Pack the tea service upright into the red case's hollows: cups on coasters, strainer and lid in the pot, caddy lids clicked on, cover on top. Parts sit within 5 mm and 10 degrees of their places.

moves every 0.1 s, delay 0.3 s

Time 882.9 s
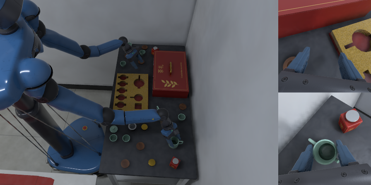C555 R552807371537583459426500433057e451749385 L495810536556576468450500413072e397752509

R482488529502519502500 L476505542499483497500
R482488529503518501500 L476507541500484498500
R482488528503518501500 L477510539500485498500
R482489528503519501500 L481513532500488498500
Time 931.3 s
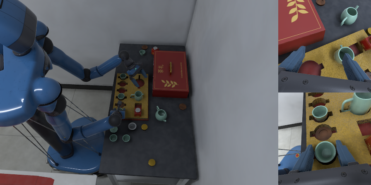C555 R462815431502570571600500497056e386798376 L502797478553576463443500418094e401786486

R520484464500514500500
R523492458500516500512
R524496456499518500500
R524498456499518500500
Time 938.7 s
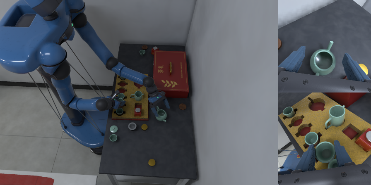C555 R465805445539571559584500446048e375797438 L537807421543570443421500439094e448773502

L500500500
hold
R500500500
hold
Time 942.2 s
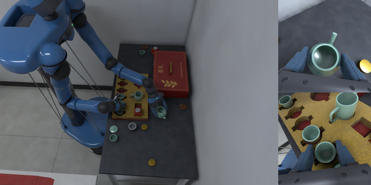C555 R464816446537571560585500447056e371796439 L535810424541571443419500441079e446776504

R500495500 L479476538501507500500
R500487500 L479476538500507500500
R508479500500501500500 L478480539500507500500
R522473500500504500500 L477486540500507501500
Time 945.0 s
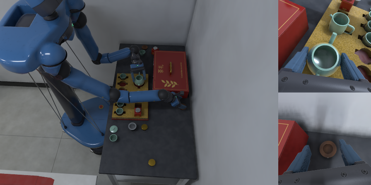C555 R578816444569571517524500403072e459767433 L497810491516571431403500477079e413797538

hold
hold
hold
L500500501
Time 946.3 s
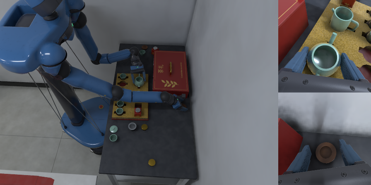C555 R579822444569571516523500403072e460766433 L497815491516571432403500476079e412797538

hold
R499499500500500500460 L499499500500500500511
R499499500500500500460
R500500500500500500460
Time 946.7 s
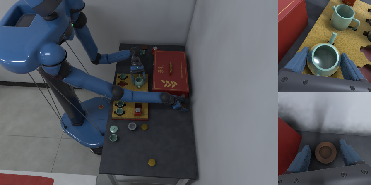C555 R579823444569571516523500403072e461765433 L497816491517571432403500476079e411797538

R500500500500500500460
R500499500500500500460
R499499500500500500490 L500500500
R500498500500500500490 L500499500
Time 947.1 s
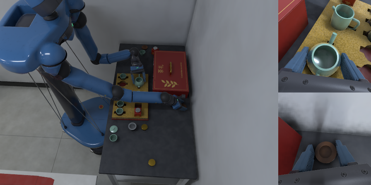C555 R579823444569571516523500403053e461765433 L497816491517571432403500476090e411797538

R499491500500500500490 L500491500
R497481501500499500500 L500481501
R487473506500496500500 L500471506500498500500
R476467511500492500500 L501465514500495500500
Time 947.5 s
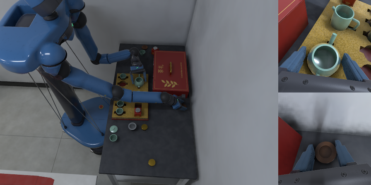C555 R579822444569571516523500403053e460766433 L497815491517571432403500476090e411797538

R467466515500489500500 L504473529500490500500
R462468518500487500500 L506486543500485500482
R460471519500487500500 L506497550500483500500
R459473519500486500500 L507503551500483500500
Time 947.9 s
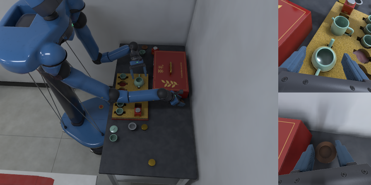C555 R572810447567571522531500405053e454773433 L498803496521571433404500471090e414797538

R458476520500485501500 L507505551500483500500
R457481521501485501500 L507505551500482500500
R454489522501484501500 L507505551500482500500
R451497523500483500500 L507505551501482500500
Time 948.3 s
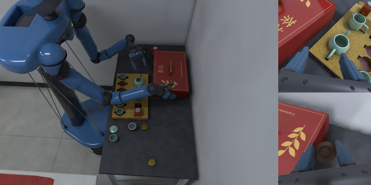C555 R551796456561571536552499414053e441783433 L501802521539571441417500445072e409798542

R451500523500483500500 L508505551501482500500
R451501523500483501500 L508505551500482500500
R451502523500483501500 L508505551500482499500
R451504523501483501500 L507505552501482500500
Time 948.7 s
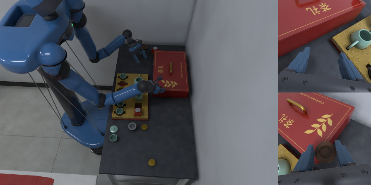C555 R533793464552571548568499427053e433788433 L503803541552571452432500427072e407798543

R451506523501483500500 L507505552501482500500
R451508522500483500500 L508505551501482500500
R451509522500483501500 L508505551501481500500
R451510523500483501500 L507505552500481500500
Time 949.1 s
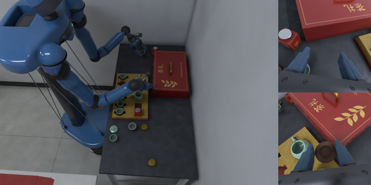C555 R511794474538571559584500446053e421793434 L506805564563571467454500411072e407798545

R452512522500484501500 L507509551500482500500
R452515522501484501500 L507513548501483500500
R454518521501484500500 L505520535501488500500
R457520519500486500500 L503524521501493500500
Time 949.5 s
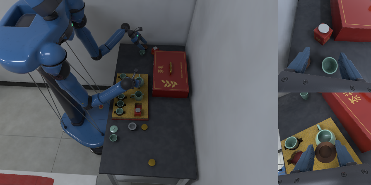C555 R487799484520571567596499471053e406797434 L510808589570571488484499401072e411797550

R465522516500488501500 L501522510501496500500
R474522511500491500500 L500516503
R486519506500495500500 L500509501500499500500
R495515502
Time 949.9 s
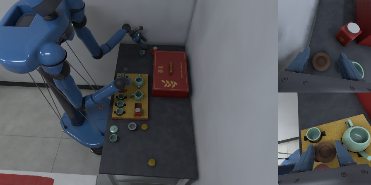C555 R468808493505571570600500493053e394798433 L511817600571571498496500400072e411796551

R499508500
hold
hold
hold
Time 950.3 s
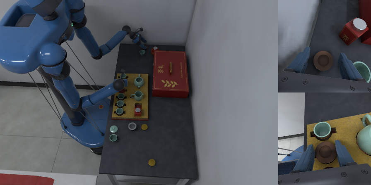C555 R464815494502571570600500497053e390798431 L511820600571571498497500400072e411797551

R500500500
R500502500501500500500
R500504500
R500506500 L500500499
R500507500 L500504499
R499507500 L500508499
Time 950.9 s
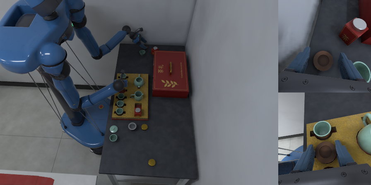C555 R464815494502571571600500497053e390798431 L511820600571571498497500400072e411797551

R500506500 L500508499
R500504500 L500506500
hold
L499501500
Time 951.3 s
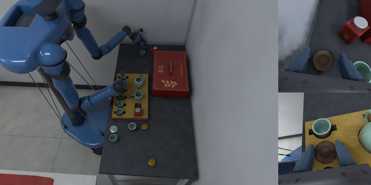C555 R464818494502571571600500497053e389798431 L511822600571571498497500400072e410797550

R500500500500500500510 L499500500500500500460
R500500500500500500506 L500500500500500500460
L500500500500500500460
L500500500500500500460
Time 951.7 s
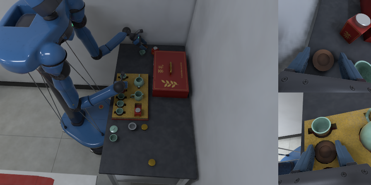C555 R464819494502571571600500497053e389798431 L511823600571571498497500400072e410797550

L500500500500500500490
L500500500500500500490
L500500500500500500490
hold
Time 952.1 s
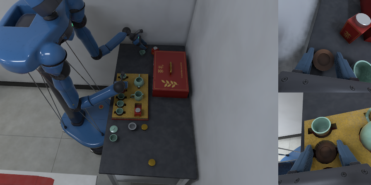C555 R464819494502571571600500497059e389798431 L511823600571571498497500400053e410797550

R500498500 L500498500
R500490500 L500490499
R500481497499501500500 L499480497500501500500
R504475484498506500500 L495469488500505500500
R507473470498512500500 L490464476500509500500
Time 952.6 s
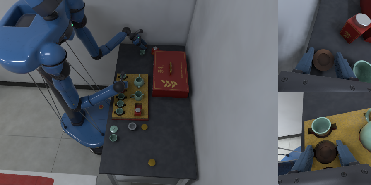C555 R464817494502571571600500497059e389798431 L511822600571571498497500400053e410797550

R507476461497516501500 L486473463500513500500
R507482457496517501510 L482485453500517500500
R507486456496518501500 L481492449499519500500
R506489456496518501500 L480496448499519500500
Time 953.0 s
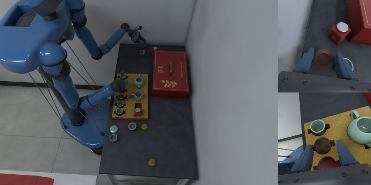C555 R467806483513573567598500481059e388798431 L507809590570571490485501401053e409797549

R505495456496518502500 L480498449499519500500
R503500456496518502500 L480498448499519500500
R501503456496517502500 L480497448500519500500
R500504456497517502500 L480497448500519500500
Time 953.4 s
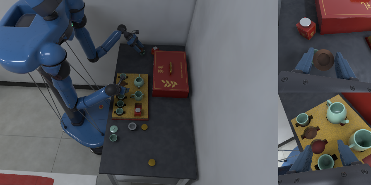C555 R469802463529577557589500455069e385798432 L499806567564571471458500409053e402798543

R499504455497518503500 L480498448499519500500
R498503455496518503500 L480498448499519500500
R497503455496518503500 L480498448500519500500
R496504455497518503500 L480498448500519500500
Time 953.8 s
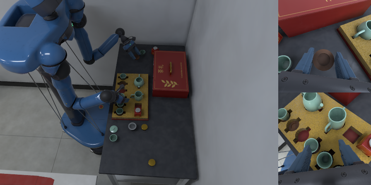C555 R470803443539581544574500433069e381798434 L490805544554571454434501425053e395798538

R494504455497518504500 L480497448499519500500
R492504455498518504500 L480497448499519500500
R492504455498518503500 L480498448499519501500
R491504455498518504500 L480499448499519501500
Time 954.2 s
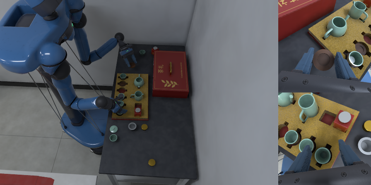C555 R468804423545584529553500415069e381798436 L482804521539571441416501446053e390798537

R489504454498518504500 L480500448499519500500
R488504454498518504500 L480502449499519500500
R486505454499518504500 L480506450500518500500
R486507456499517504500 L481511452500517500500
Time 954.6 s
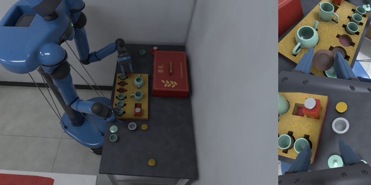C555 R464805406547587516532501405069e383798437 L474804501522571433405500468053e390798539

R487512461499515504500 L484515459499515500500
R489516469499512503500 L489518469499511500500
R493516482499507502500 L494518483499506500500
R497514494 L497515494499503500500
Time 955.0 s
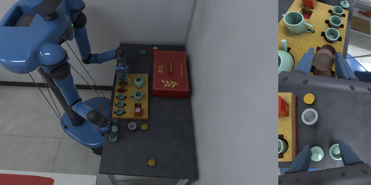C555 R458809385544590502504501400069e388798435 L465808478502571430400500497053e394798540

R499508499 L499508499500501500500
L500503500
R500500500500501500500
hold
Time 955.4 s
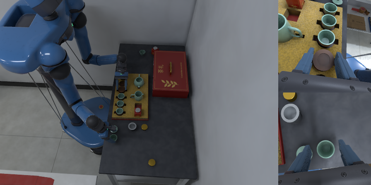C555 R456815380542591499498500400069e387798436 L463814473498571429400500503053e393798540

hold
L500500500
R500500500 L500501500
R500504500 L500504500
R501508500 L500506500
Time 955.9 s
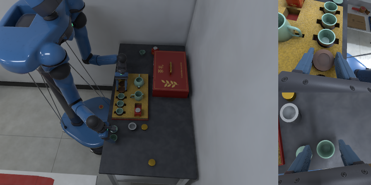C555 R456815380542591499497500400069e387798436 L463815473498571430400500503053e393798540

R500511500 L500507500
R500511500 L500508500
R500509500 L499506500
R500506500 L499504500
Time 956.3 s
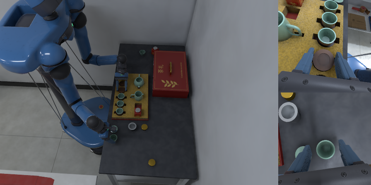C555 R457817380542591499497500400069e386798437 L464817473498571429400500503053e393798540

L500502500
R500501500
R500500500500500500460 L500500500500500500510
R500500500500500500460 L500500500500500500506
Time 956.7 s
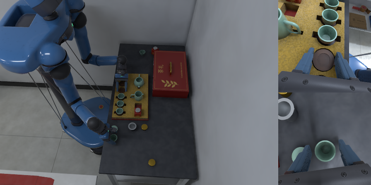C555 R456821380542591499497500400069e385798438 L463819473498571430400500503053e392798541

R500499500500500500460
hold
R500500500500500500460
R500500500500500500460
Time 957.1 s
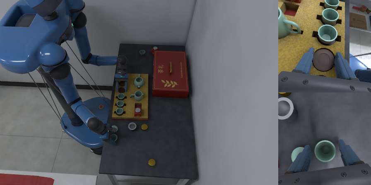C555 R457821380542591499497500400068e385798438 L463819473498571429400500503053e392798541

R500499500500499500490 L500498500
R500492501500499500490 L500490500
R502484506500498500490 L501482503500499500500
R509480521500494500500 L507477517500495500500
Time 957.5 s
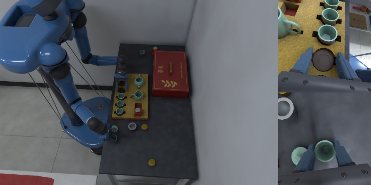C555 R457821380542591499497500400048e385798438 L463819473498571429400500503059e392798541

R516480536500489500500 L513476532500491500500
R518482544500486500500 L517481542500488500500
R517484548501485500500 L519486546500487500509
R515486550501484500500 L520491547500486500500
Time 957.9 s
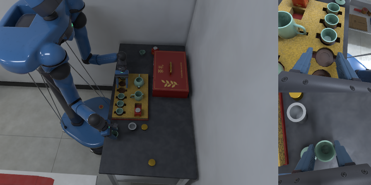C555 R460813389542591502506499400048e385798436 L466810480503571430400500496059e393798540

R514487550501484500500 L521494548500486500500
R512489551501484499500 L520497549500486500500
R510492552501483499500 L521500550500485500500
R507496553501483500500 L521501550501485500500
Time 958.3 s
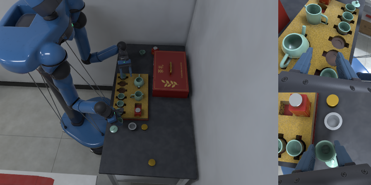C555 R467807410540591512529500404048e385798434 L475805502518570431403500475065e393798539

R504498554501483500500 L521501549501485500500
R502500555501483500500 L521501550500485500500
R500500554501483500500 L521501550500485500500
R497500554501484500500 L521502550501485500500
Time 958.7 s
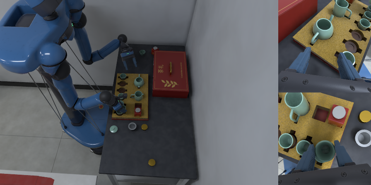C555 R470804434536591522552499415048e385798432 L484805524533570437411500454068e396798539

R495500554501484500500 L522502551501485500500
R493500553501483500500 L522501551501485500500
R491502551501484500500 L521501551501485500500
R491509542501487500500 L521503550500485500500
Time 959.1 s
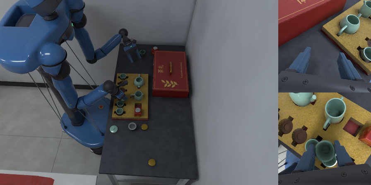C555 R469805454530591529569500428048e387798431 L492805543544570445422500437068e401798541

R492514530501490500500 L520506548500486500500
R495515517 L517510541501488500500
R498513507500498500500 L514513531501490500500
R499508501 L508515518
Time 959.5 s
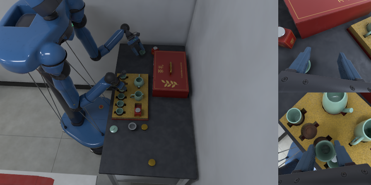C555 R465807474523591535583500445048e389798431 L501806565555570455438500422068e408797548

L503514507500498500500
L500508501
R500500500 L500502500
L500500500
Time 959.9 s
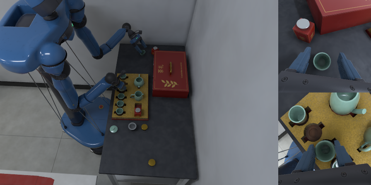C555 R464812478522591536585500448048e387798430 L506813577560571462447499415068e412796551

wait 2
R500501500
R500502500 L500500500
R500504500 L500504500
R500506500 L499508500
